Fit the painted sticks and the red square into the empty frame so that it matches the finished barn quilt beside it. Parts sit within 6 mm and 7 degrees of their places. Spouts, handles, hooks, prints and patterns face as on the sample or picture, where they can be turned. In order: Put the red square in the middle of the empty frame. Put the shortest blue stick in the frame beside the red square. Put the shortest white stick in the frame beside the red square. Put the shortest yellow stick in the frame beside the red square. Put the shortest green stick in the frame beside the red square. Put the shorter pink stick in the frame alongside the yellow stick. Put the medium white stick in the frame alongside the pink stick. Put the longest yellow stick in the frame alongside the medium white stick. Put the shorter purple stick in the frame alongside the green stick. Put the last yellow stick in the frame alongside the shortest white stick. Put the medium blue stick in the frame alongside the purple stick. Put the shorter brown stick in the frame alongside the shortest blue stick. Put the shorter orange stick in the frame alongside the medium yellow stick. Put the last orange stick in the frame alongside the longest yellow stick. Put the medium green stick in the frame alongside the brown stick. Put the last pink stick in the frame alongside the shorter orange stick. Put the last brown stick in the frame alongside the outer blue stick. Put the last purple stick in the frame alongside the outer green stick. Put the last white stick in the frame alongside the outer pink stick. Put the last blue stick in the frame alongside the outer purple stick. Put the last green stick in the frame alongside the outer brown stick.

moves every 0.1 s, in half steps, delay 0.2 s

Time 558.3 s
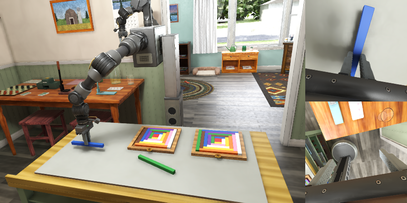C521 R426554785500600500527500596110e484469806 L395666530500600499472499404018e436548527

L604492542
L604492540500498500500
L606492540
L606496540
L606498540
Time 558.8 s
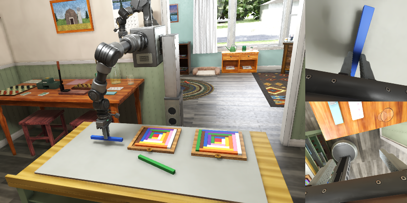C521 R426554785500600500527500596110e484469806 L422665541500600499473499404018e441537524

L606500540
L606500540
L606502540
L608500542
L606500540502500500500
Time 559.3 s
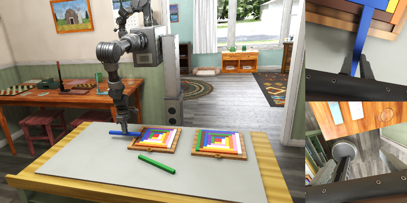C521 R426554785500600500527500596110e484469806 L449664552500600499473499404018e443538524

L604500540
L604502540
L604500542500498500500e536582506
L604500540
L596500537
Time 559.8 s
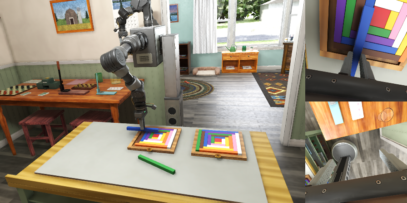C521 R426554785500600500527500596110e484469806 L476665562500600500473500404018e449553524

L589500532
L566504525
L546510519
L525510511
L509506505
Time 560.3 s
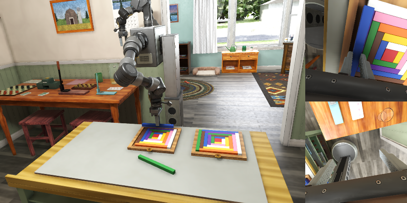C521 R426554785500600500527500596110e484470806 L498665570500600500473500404018e462570527

hold
hold
hold
L506498501
L508500499
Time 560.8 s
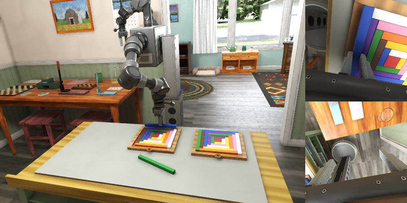C521 R426554785500600500527500596110e484470806 L500666571500600500473500404018e464571527

L508508499
L502516498
L498516496
L497508492
L499504494
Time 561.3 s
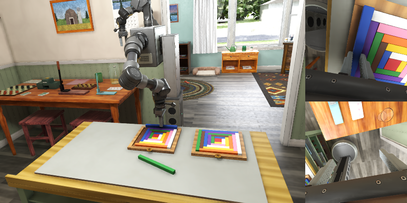C521 R426554785500600500527500596110e484470806 L501668571500600500473500404018e464573528

L500504498
L500508500
L500512500
L502510498
hold
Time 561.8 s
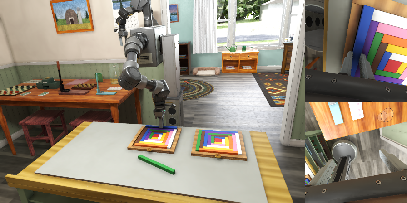C521 R426554785500600500527500596110e484470806 L501670570500600500473500404018e464573528

L502500498
L502500498
hold
hold
hold
L500500500500500500510
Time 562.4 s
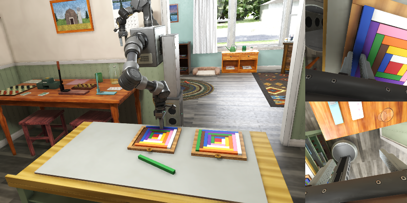C521 R426554785500600500527500596110e484470806 L502671570500600500473500404018e464573528

hold
hold
hold
L498492498
L499478494
L498474478498504500500
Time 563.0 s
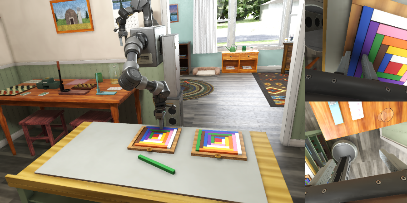C521 R426554785500600500527500596110e484470806 L501670570500600500473500404028e464573528

L495486455500506500500
L490496428500510500500
L489500404500512500500
L486500392500514500500
L487500386500516500500
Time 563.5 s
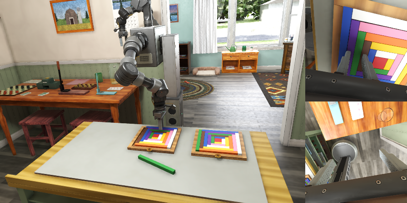C521 R426554785500600500527500596110e484470806 L500667556500600500467500405028e459563525

L487498386500516500500
L487498386500516500500
L486498388500516500500
L486500388500516500500
L487500386498514500500
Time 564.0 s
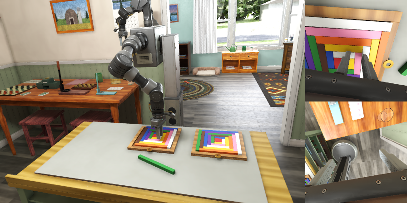C521 R426554785500600500527500596110e484470806 L496667527499600500455500411028e454553523

L487500386498514500500
L487502386498516500500
L485510386500516500500
L488512396500514500500e532544506
L488508408498512500500e531544508
